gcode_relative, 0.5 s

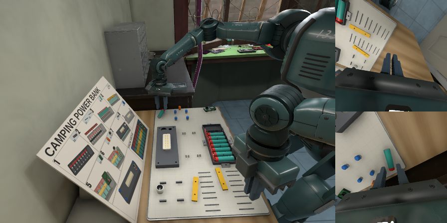R 561 -255 48, 0 0 -100, 94 -33 0, 29. L 360 296 138, -1 0 -100, -31 95 0, 6. Base. Camera 530 539 499, 0 -86 -52, -100 3 -5

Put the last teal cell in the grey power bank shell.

T1 G91 G1 X-1.0 Y0.6 Z-18.0
T2 G91 G1 X0.0 Y0.0 Z0.0 A0.0 B0.0 C0.0 S7.9
